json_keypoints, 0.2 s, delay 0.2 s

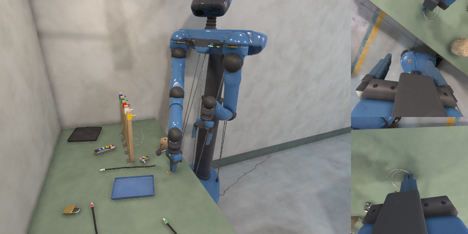R 518 180 13, 0 0 -100, 27 96 0, 2. L 329 216 149, 22 0 -98, 0 -100 0, 94. Base. Camera 1112 704 700, -68 -60 -42, -68 73 5
{"right": {"points": [518.5, 180.1, 133.4, 515.4, 169.6, 13.3, 521.4, 191.0, 13.4]}, "left": {"points": [302.4, 216.2, 266.3, 328.6, 159.4, 149.1, 328.4, 273.4, 149.3]}, "base": [0.0, 0.0, 0.000]}

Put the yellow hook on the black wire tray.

{"right": {"points": [519.4, 175.9, 161.2, 515.9, 171.6, 40.9, 522.3, 190.5, 41.7]}, "left": {"points": [302.6, 216.2, 266.3, 328.8, 159.4, 149.1, 328.7, 273.4, 149.3]}, "base": [-0.1, -0.2, 0.000]}
